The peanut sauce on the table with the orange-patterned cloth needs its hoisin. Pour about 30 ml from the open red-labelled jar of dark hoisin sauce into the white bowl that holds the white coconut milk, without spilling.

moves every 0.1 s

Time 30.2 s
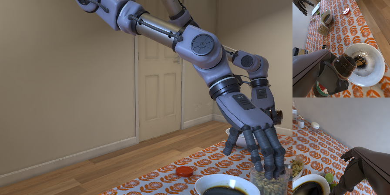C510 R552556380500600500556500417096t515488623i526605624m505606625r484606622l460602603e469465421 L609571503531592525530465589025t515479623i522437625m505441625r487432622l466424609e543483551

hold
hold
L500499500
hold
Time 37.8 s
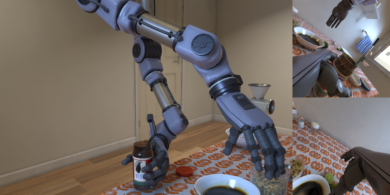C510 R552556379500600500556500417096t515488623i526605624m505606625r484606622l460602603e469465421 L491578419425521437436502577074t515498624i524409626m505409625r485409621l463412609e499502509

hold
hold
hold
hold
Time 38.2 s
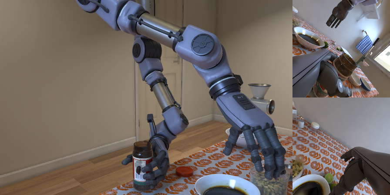C510 R552556380500600500556500417096t515488623i526605624m505606625r484606622l460602603e469465421 L491578419425521437436502577074t515498624i524409626m505409625r485409621l463412609e499502509

hold
hold
hold
hold
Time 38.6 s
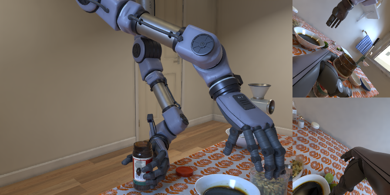C510 R552556380500600500556500417096t515488623i526605624m505606625r484606622l460602603e469465421 L491578419425521437436502577074t515498624i524409626m505409625r485409621l463412609e499502509

hold
L504500503t500502500i500498500m500498500r500497500l499496499
L509500507t500505500i501494500m500494500r499494500l499493497
L515498513t500509500i501491500m500491500r499491500l498492497
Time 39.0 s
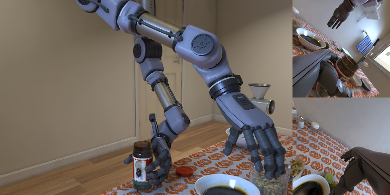C510 R552556379500600500556500417096t515488623i526605624m505606625r484606622l460602603e469465421 L494578421425521437436502577081t515501624i525405626m505405625r485405622l462407607e499503510

L521495518t500510499m500489500r499490500l498491496
L525491522i500496500
L528485524i500496500m500496500r500496500
L527479523t500502500
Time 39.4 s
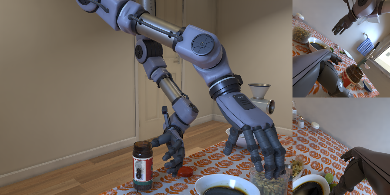C510 R552556379500600500556500417096t515488623i526605624m505606625r484606622l460602603e469465421 L505573430425521437436501577096t515509624i526397625m505396625r484397622l461400604e500503522

L524474521500500500500
L519470517
L515466513
L508471507
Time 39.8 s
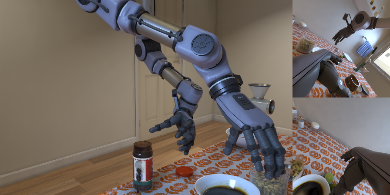C510 R552556380500600500556500417096t515488623i526605624m505606625r484606622l460602603e469465421 L513559437425522437436501577096t515510624i526398626m505396625r484396622l461400604e499501538

L503479502
L500489500
L500496500
hold
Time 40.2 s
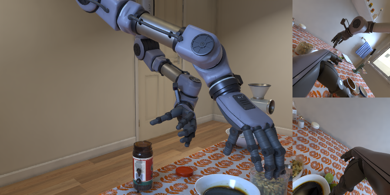C510 R552556379500600500556500417096t515488623i526605624m505606625r484606622l460602603e469465421 L513555438425522437436501577096t515510624i526398626m505396625r484396622l461400604e498500542

hold
hold
hold
hold
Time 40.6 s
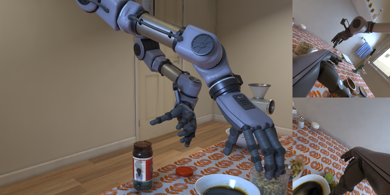C510 R552556379500600500556500417096t515488623i526605624m505606625r484606622l460602603e469465421 L513555438425521437436501577096t515510624i526398626m505396625r484396622l461400604e498500542

hold
hold
hold
hold
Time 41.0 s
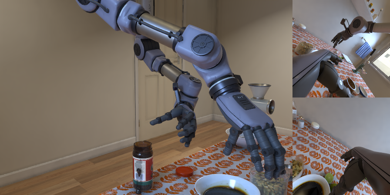C510 R552556380500600500556500417096t515488623i526605624m505606625r484606622l460602603e469465421 L513555438425521437436501577096t515510624i526398626m505396625r484396622l461400604e498500542

hold
hold
hold
hold
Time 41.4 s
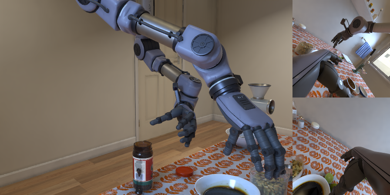C510 R552556380500600500556500417096t515488623i526605624m505606625r484606622l460602603e469465421 L513555438425521437436501577096t515510624i526398626m505396625r484396622l461400604e498500542

hold
hold
hold
hold
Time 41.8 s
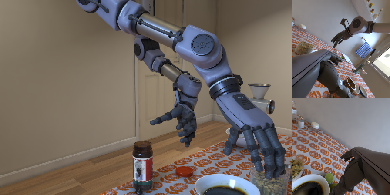C510 R552556380500600500556500417096t515488623i526605624m505606625r484606622l460602603e469465421 L513555438425521437436501577096t515510624i526398626m505396625r484396622l461400604e498500542

hold
hold
hold
hold
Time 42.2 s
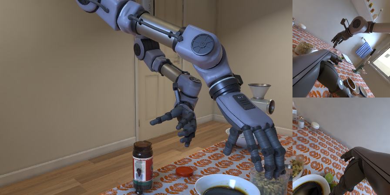C510 R552556379500600500556500417096t515488623i526605624m505606625r484606622l460602603e469465421 L513555438425521437436501577096t515510624i526398626m505396625r484396622l461400604e498500542

hold
hold
hold
hold
